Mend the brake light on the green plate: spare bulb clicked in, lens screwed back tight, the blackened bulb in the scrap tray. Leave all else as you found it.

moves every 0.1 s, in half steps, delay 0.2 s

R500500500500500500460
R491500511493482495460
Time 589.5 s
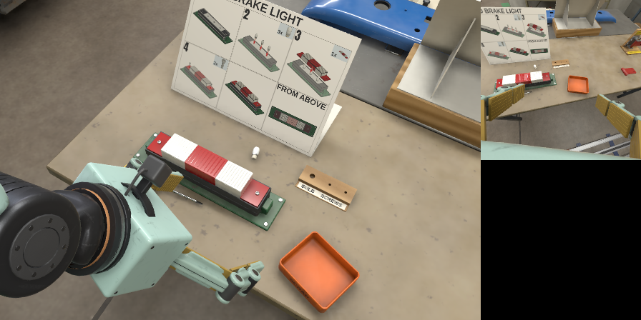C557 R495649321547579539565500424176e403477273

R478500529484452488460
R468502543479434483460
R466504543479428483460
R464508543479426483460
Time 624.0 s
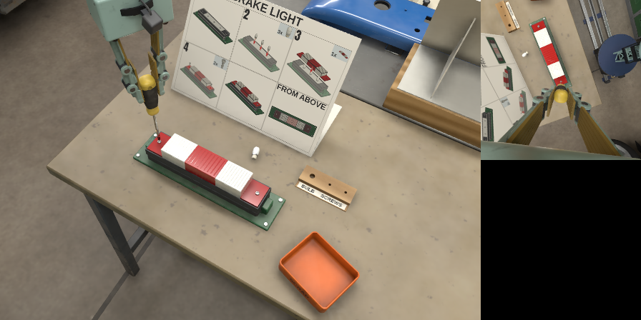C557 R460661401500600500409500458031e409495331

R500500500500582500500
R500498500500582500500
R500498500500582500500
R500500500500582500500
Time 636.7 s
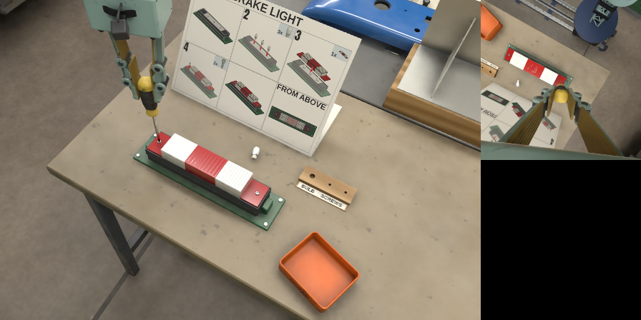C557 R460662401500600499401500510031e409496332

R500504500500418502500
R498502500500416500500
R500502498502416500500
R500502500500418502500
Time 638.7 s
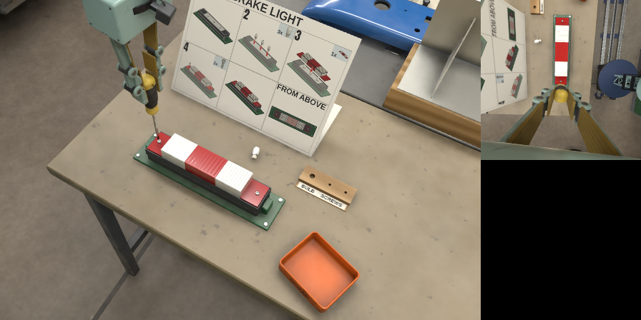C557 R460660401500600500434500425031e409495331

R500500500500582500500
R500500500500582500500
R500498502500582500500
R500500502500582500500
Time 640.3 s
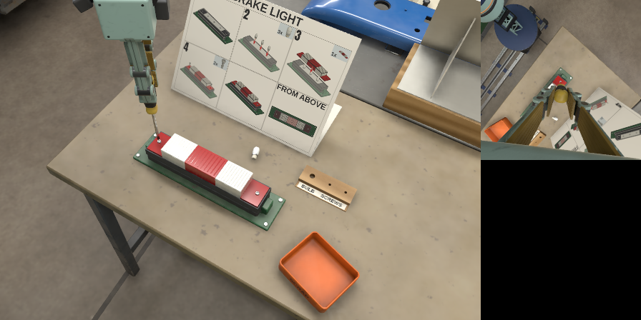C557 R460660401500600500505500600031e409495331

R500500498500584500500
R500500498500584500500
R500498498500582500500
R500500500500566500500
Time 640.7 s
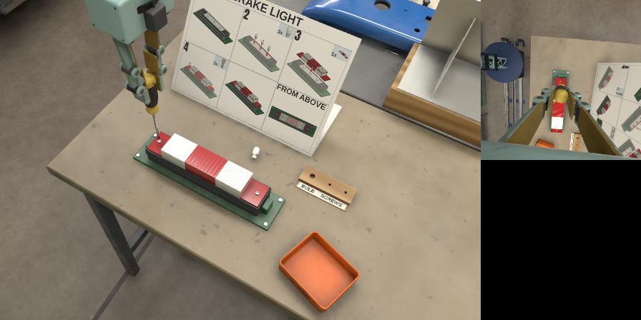C557 R460661401500600500563500578031e409495331

R500500500500534500500
hold
R500498500500500500500
hold
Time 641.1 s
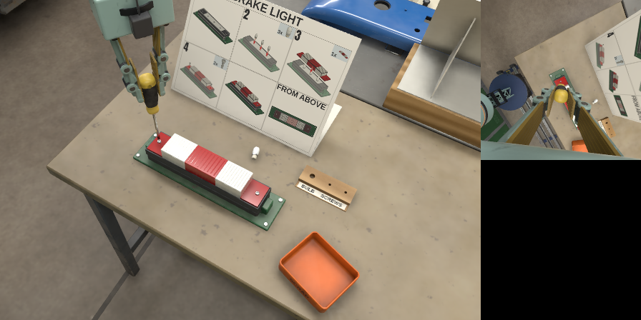C557 R460660401500600500591500542031e409495331

R498500500500516500500
R498502498500548500500
R500506498500560500500
R500510498500538500500
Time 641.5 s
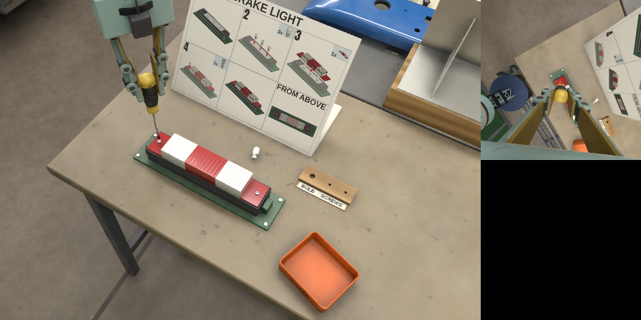C557 R460660401500600500592500538031e409495331

R500512500500498500500
R500506500500456500500
R500502500500428500500
R500502502500416500500
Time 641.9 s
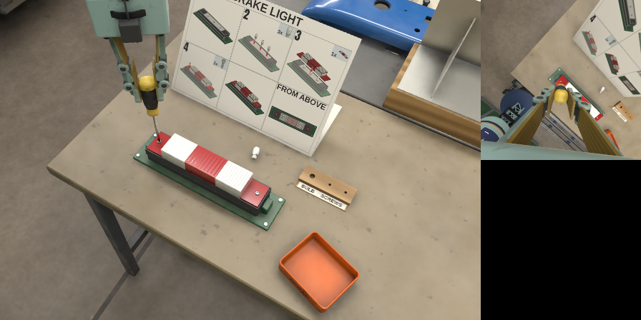C557 R460662400500600500599500514031e410496332

R500502502500414500500
R500502502500414500500
R500502502500414500500
R500502500500414500500
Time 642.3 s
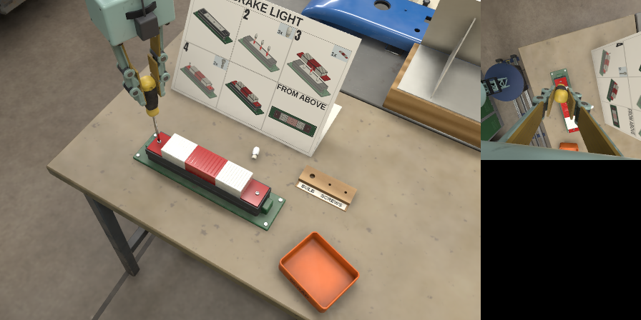C557 R460662401500600500576500565031e410496332

R500502500500416500500
R500502500500416500500
R498502502500416500500
R498504502500416500500
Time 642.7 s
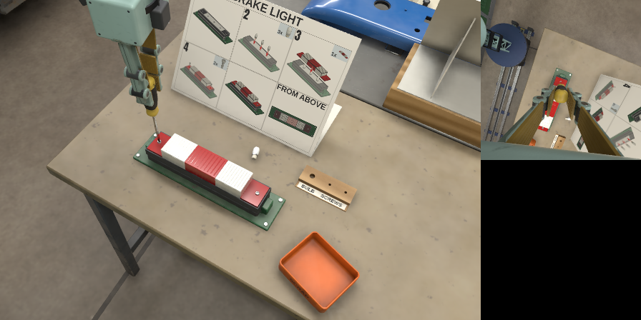C557 R460662401500600500523500597031e410496332

R498502500500414500500
R500502500502414500500
R500502500500416502500
R500502500500416500500
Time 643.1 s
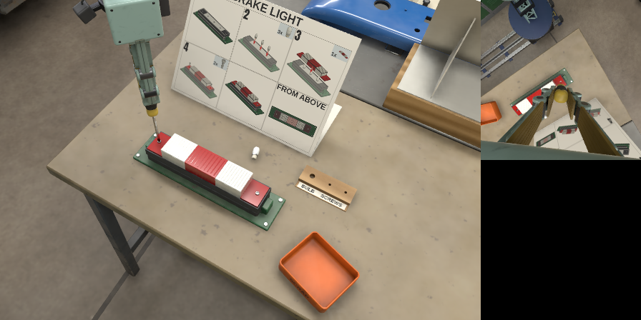C557 R460662401500600499462501592031e409496332

R498504500500416500500
R498502500502416500500
R500502500500416500500
R500502500500416500500
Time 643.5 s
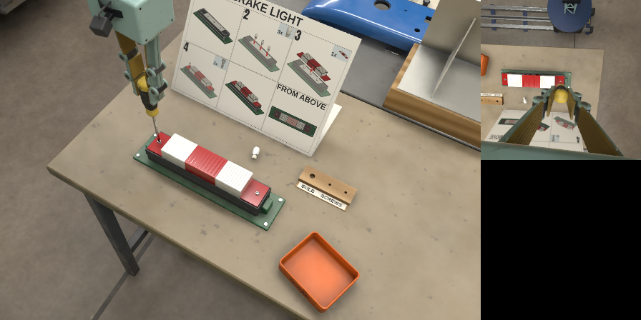C557 R460662401500600500415500553031e409496332

R498502500500416500500
R498502500500416500500
R500502500500416502500
R500502498500416502500
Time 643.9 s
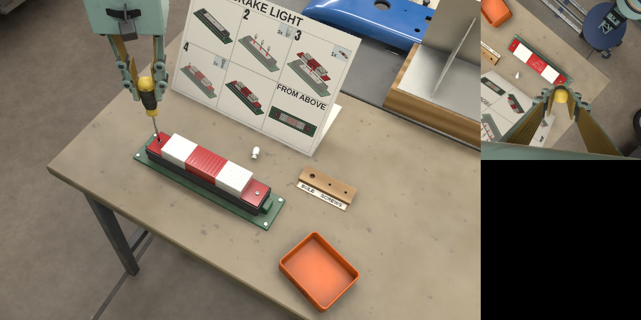C557 R459662401500600500400500493031e409496332

R500502498502416502500
R498502498502418500500
R500502500500418500500
R500502500500418500500
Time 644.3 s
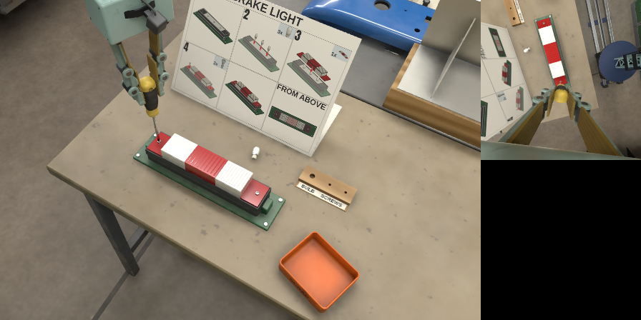C557 R459662401500600500423500436031e409496332

R502502500500420502500
R500502498500420502500
R500502500500420500500
R500502500500420500500
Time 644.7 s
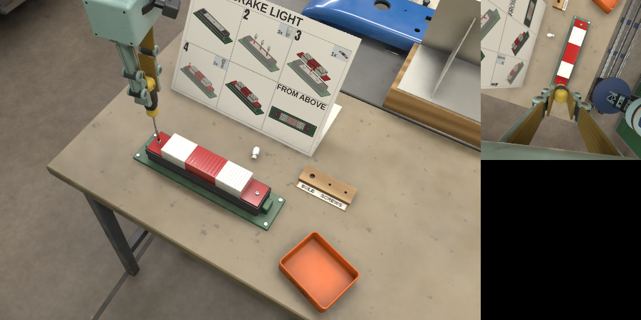C557 R459662400500600500474500403031e409496331

R500502500500420500500
R502502500500420502500
R500502500500434500500
R500502500500466500500
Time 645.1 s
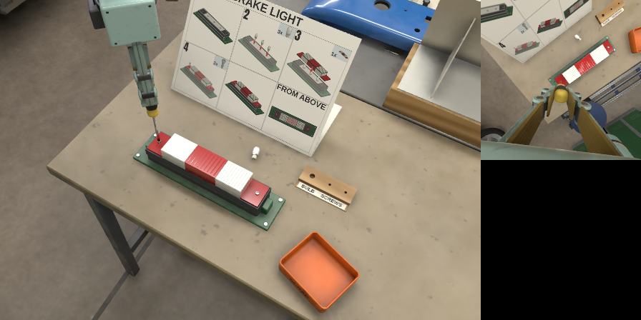C557 R459662400500600500533500406031e409496331

hold
hold
R504468499
R507440495500506500500
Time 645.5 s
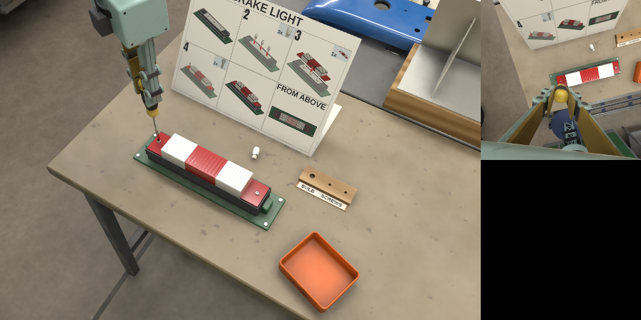C557 R459662400501600500560500420031e409495331

R514448488500536502500
R522484487500568502500
R528502486498582502500
R528500484498584500500
